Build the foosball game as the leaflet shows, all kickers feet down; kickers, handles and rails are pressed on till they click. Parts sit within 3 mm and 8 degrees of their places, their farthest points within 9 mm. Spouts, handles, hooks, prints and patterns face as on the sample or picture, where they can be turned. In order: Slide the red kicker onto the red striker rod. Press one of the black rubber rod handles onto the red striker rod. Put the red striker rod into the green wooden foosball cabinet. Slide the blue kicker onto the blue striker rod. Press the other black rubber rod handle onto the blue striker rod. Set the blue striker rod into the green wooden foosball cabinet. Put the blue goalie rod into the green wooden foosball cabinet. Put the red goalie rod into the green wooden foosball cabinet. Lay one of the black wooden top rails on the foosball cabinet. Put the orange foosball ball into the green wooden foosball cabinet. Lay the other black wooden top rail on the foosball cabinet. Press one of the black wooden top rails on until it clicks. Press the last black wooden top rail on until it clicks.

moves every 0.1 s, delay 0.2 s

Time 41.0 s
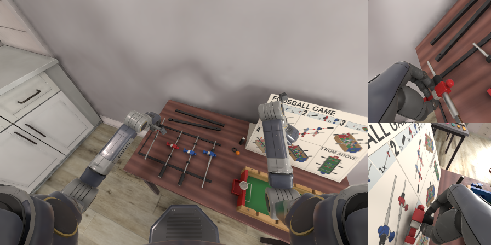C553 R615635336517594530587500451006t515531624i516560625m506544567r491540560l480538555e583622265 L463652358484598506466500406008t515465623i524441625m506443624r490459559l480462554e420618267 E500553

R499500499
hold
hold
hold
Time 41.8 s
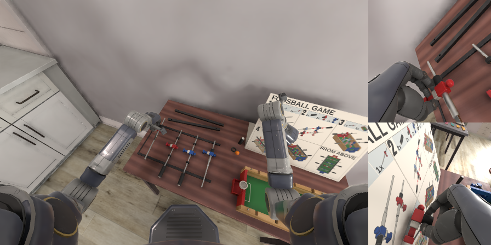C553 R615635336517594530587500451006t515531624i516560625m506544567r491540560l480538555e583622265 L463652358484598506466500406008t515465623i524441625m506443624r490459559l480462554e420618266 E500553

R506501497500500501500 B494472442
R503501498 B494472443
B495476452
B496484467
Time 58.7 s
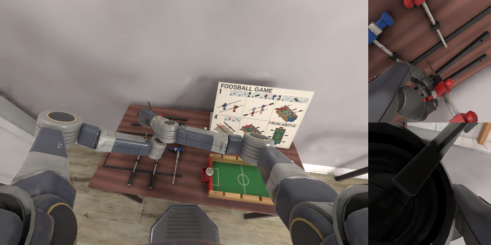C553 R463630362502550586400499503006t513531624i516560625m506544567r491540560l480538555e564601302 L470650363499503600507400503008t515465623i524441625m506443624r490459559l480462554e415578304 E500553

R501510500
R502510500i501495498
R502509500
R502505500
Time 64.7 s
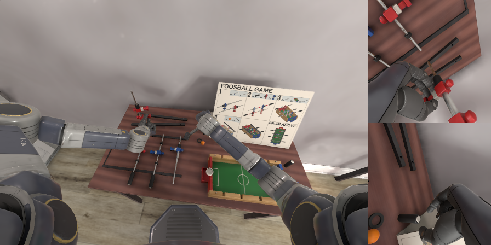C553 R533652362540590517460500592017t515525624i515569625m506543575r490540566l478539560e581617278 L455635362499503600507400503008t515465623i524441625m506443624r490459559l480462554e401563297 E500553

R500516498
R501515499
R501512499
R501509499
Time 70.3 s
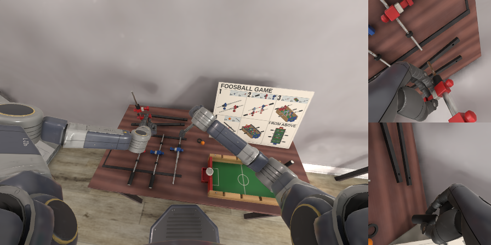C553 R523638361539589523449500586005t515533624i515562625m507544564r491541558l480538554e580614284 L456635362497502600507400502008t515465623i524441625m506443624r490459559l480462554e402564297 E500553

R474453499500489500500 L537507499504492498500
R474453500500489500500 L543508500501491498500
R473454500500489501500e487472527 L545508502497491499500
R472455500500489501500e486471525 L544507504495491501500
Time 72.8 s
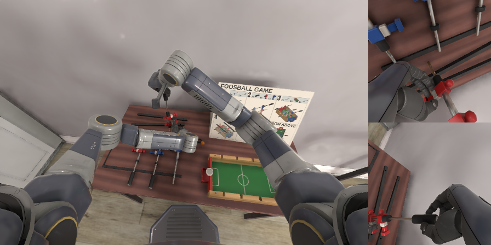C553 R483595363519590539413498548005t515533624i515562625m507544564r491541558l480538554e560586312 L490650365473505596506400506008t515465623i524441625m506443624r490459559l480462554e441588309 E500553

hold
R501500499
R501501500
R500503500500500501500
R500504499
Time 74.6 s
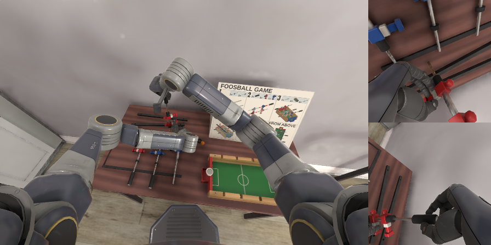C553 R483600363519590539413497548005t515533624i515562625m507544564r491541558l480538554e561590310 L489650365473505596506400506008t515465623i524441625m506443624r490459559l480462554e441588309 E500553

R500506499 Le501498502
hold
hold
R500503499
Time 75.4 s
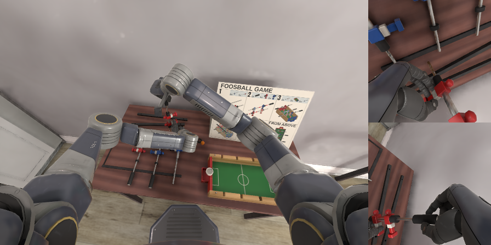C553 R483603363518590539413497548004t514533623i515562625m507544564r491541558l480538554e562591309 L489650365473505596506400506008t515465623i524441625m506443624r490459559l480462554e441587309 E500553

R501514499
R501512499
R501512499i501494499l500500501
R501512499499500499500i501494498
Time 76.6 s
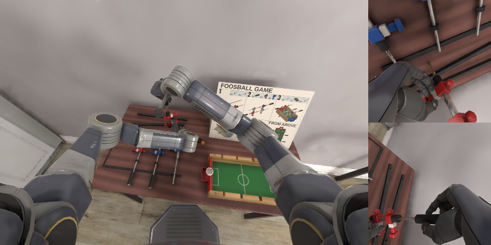C553 R483604363519590539412497548004t514534623i516563625m507544564r491541558l479538555e562592309 L489650365473505596506400507008t515465623i524441625m506443624r490459559l480462554e441587309 E500553

hold
Rt500507498
hold
hold
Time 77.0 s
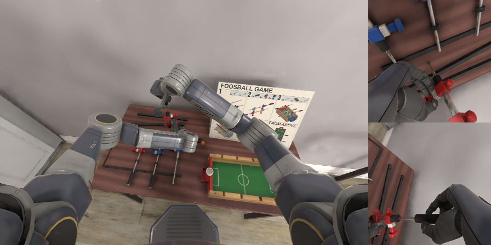C553 R483603363519590539412497548004t515534623i516563625m507544564r491541558l479538555e562591309 L489650365473505596506400506008t515465623i524441625m506443624r490459559l480462554e441587309 E500553

R500501499
R500503499
R500505499
R501507499
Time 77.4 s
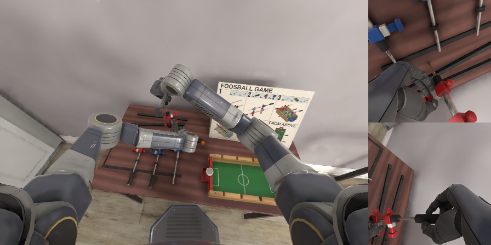C553 R483604363519590539412497548004t514534623i516563625m507544564r491541558l479538555e562591309 L489650365473505596506400506008t515465623i524441625m506443624r490459559l480462554e441587309 E500553

R501508498
R501511498i501494498
R501514499i501495499
R501516500i501495499
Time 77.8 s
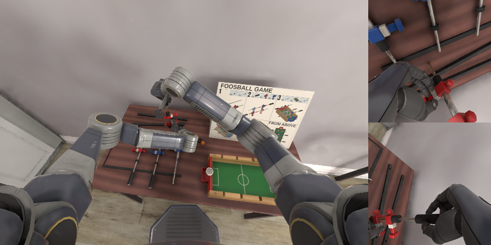C553 R483605363518590540412496548004t514534623i516562625m507545563r491541558l479538555e562593309 L489650365473505596506400506008t515465623i524441625m506443624r490459559l480462554e441587310 E500553

hold
R502514500
R502509500
R502503500
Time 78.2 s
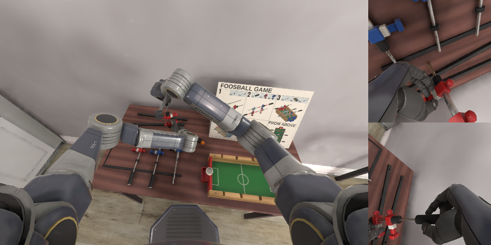C553 R482605364517590541412495548005t513534623i516562625m507545562r491541558l479538555e562593309 L489650366473505596506400506008t515465623i524441626m506443624r490459559l480462554e441587310 E500553

R501499500
R501497499
R500495498
R500494498t501507498
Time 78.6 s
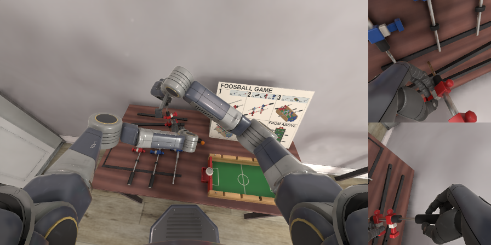C553 R483605363518590539413497548004t513534623i516562625m507544563r491541558l479538555e562592308 L489650365473505596506400506008t515465623i524441625m506443624r490459559l480462554e441587309 E500553

hold
hold
hold
Rt500505499i500496499
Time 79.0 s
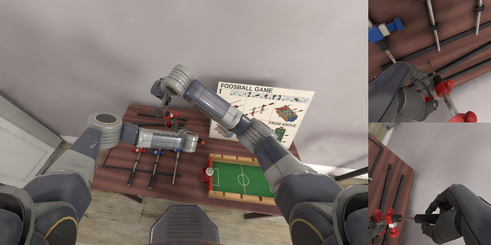C553 R483604363519590539413497548004t514534623i516563625m507544564r491541558l479538555e562592309 L489649365473504596506400506008t515466623i524442625m506443624r490459559l480462554e441587309 E500553

Rt500502500i500499500
Rt500499500i500501500
Rt500498500i500502500
R500499498t500497500i500503500
Rt500496500i500504500
Rt500495500i500503500m500500502r500500502l500500501
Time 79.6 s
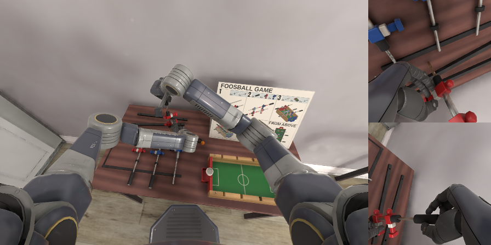C553 R483603363519590539412497548007t514532624i516565625m507544564r491541558l479538555e562592309 L489650365473505596506400506008t515465623i524441625m506443624r490459559l480462554e441587309 E500553

Rt501495500m500499506r500499504l500500503
Ri499501500m500499507
Rt501497500m500500506r500498503l500501503
Rm500500505r500500502l500501502
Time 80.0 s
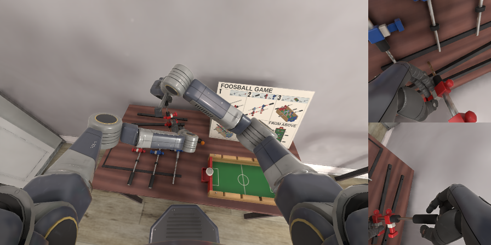C553 R483603363519590539412497548014t514527624i516568625m507544566r491541560l479538556e562592309 L489650365473505596506400506008t515465623i524441625m506443624r490459559l480462554e441587309 E500553

R500495499m500500502r500500502
R500490499t500499501m499500502r500500502l500500501
R500481499r499500502e499487506
R501473499e499483508
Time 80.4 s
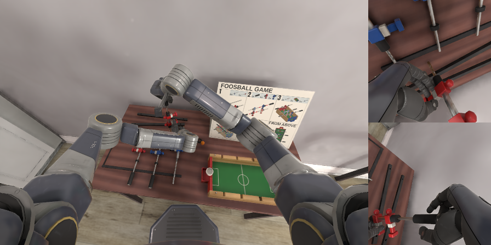C553 R483603363519590539412497548016t515525624i515569625m507543573r491540563l479539559e562591309 L489650365473505596506400506008t515465623i524441625m506443624r490459559l480462554e441587309 E500553

R504472499r500500502e500484508
R510476498r500501501
R521483499
R532489499
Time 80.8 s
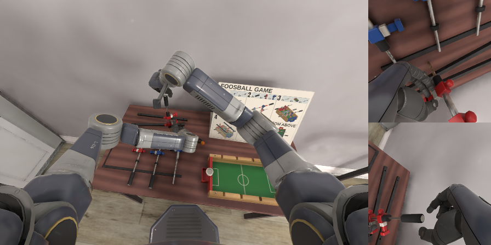C553 R484593363519590539412497548017t515524625i515569625m506543574r490540565l478539559e561585312 L490650365473505596506400506008t515465623i524441625m506443624r490459559l480462554e442587309 E500553

R538494499
R537496499
R523498499
hold
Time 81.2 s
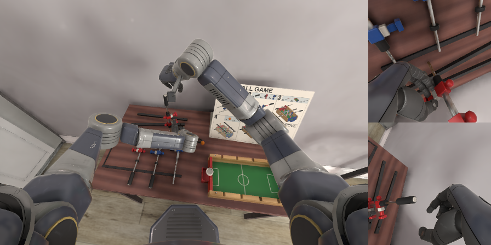C553 R496588363518590539412497548017t515524625i515569625m506543574r490540566l478539559e569585311 L489650365473505596506400506008t515465623i524441625m506443624r490459559l480462554e441587309 E500553

hold
R498499499
hold
hold
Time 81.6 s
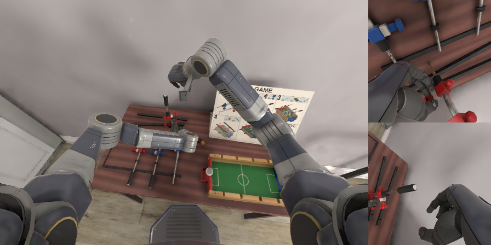C553 R502587363518590539412497548017t515524625i515569625m506543574r490540566l478539559e573587310 L489650365473505596506400506008t515465623i524441625m506443624r490459559l480462554e441587309 E500553

R503498499t501501500i500499500 L501498498
R505497499 L500495498
R509496500t500501500 L500492499
R513495501 L501490499500499499500
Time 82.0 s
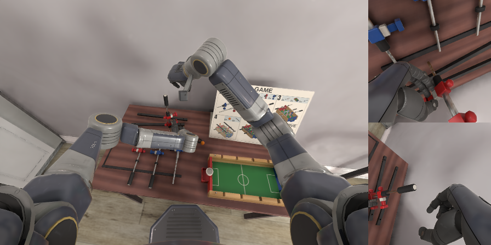C553 R502587363519590539412497548017t515524625i515569625m506543574r490540566l478539559e573587310 L490650365473505596506400506008t515465623i524441625m506443624r490459559l480462554e441587309 E500553

R517494502 L505487496500497497500
R519494502 L508486494500495495500
R520493502 L513487491500492492500
R519493502 L517489489501490490500
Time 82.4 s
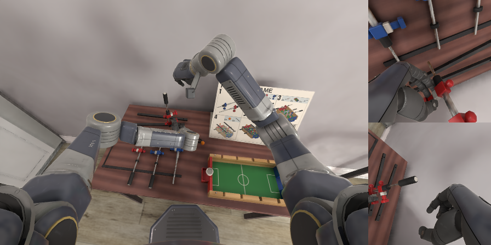C553 R507585364519590539412497548016t515525625i515569625m506543574r490540566l478539559e576587309 L490646364471505596504400507008t515465623i524441625m506443624r490459559l480462554e441586310 E500553

R519493502e513496497 L519490487501489489500
R519493502 L519490486501488488500
R520492502 L520491486501487487500
R519493502 L520492486501487487500
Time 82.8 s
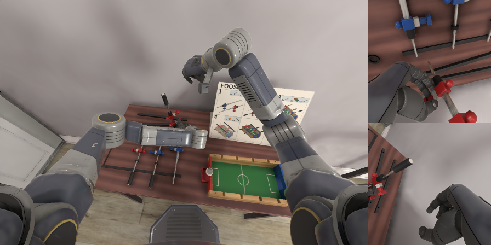C553 R516582366519590539412497548016t515525625i515569625m506543574r490540566l478539559e581586307 L497641360459510591488401506008t515465623i524441625m506443624r490459559l480462554e446587310 E500553

R519493502 L520491487501487488500
R519493502 L519491487501488488500
R519493502 L519492487501488487500
R519493502 L519493487501487487500
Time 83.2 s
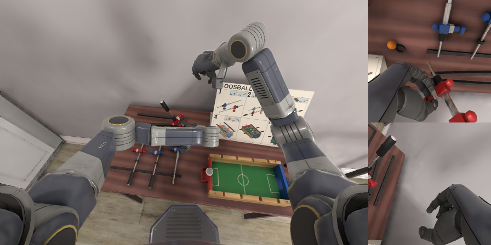C553 R525580367518590539412497548016t515525625i515569625m506543574r490540566l478539559e586585306 L505638354444518581468405500008t515465623i524441625m506443624r490459559l480462554e454589309 E500553

R519492502 L519493487500487488500
R518492502 L519493486500488488500e515499498
R518493502 L518494486501488487500e514499498
R518493502 L518494487501488487500
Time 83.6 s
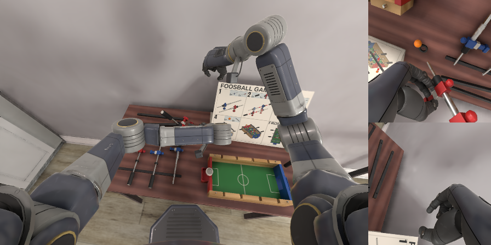C553 R534577369518590539412497548016t515525625i515569625m506543574r490540566l478539559e590584304 L514635348434530569451413491008t515465623i524441625m506443624r490459559l480462554e461591308 E500553

R518493502 L518494488501488488500
R519493502 L518495487501488488500
R519493502 L518496487501487487500
R518493502 L518496487501487487500
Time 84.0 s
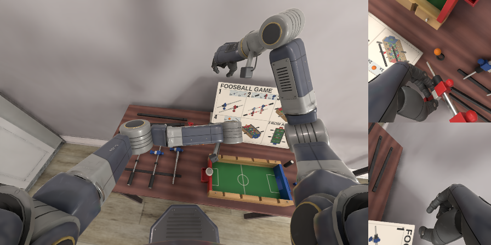C553 R542574371519590539412497548016t515525625i515569625m506543574r490540566l478539559e593583303 L522634342429542557438424480008t515465623i524441625m506443624r490459559l480462554e467591306 E500553

R517492502 L517496487501488488500
R518492502 L517497487500488488500
R519493502 L517497487500488487500
R518493502 L517498487501488487500
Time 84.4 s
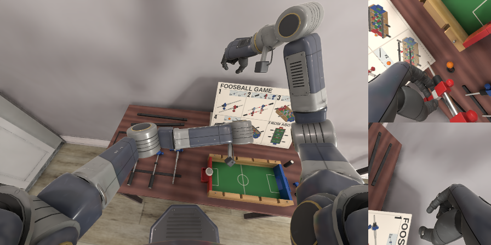C553 R551571372518590539412497548016t515525625i515569625m506543574r490540566l478539559e596581302 L530633337429555544430437466008t515465623i524441625m506443624r490459559l480462554e472592304 E500553

R518493502e509494496 L517498486501488487500
R518493502 L517498486501487487500
R518492502 L517499487500487488500
R519492502 L516500487500488488500
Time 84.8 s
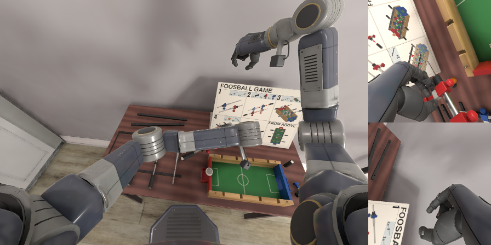C553 R560568374518590539412497548016t515525625i515569625m506543574r490540566l478539559e599579300 L539632331434569531427452451008t515466623i524441625m506443624r490459559l480462554e477594301 E500553

R518493502 L516500487501488487500
R518493502 L516500486501488487500
R518492501 L516501486501487487500e507502495
R518492501 L516502486500487487500
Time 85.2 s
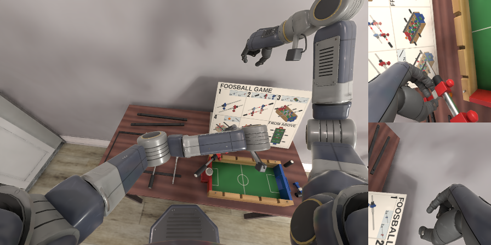C553 R568565375518590539412497548016t515525625i515569625m506543574r490540566l478539559e602576300 L547633325444581520430467437008t515466623i524441625m506443624r490459559l480462554e480596298 E500553

R518493502 L516502487500488488500
R519493502 L516502486501488488500
R519493502500500500500 L516503486501487487500
R518492502 L516504486500487487500
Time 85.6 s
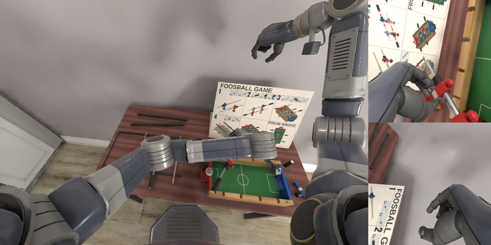C553 R577562377518590539412497548016t515525625i515569625m506543574r490540566l478539559e604573299 L555634319458590511438480424008t515466623i524441625m506443624r490459559l480462554e483597296 E500553

R517492502 L516504486500488487500
R518492502 L515505486501488487500
R518492502 L516505486501487487500
R518493502 L516506486500487487500
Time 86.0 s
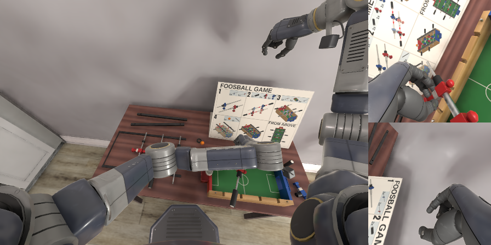C553 R585559378518590539412497548016t515525625i515569625m506543574r490540566l478539559e606569299 L563637313475597505452492413008t515466623i524441625m506443624r490459559l480462554e486600291 E500553

R518493502 L515507486500488488500
R518493502 L514508486501488488500
R518492502 L512510487501490489500
R517493501 L510511490500492491500
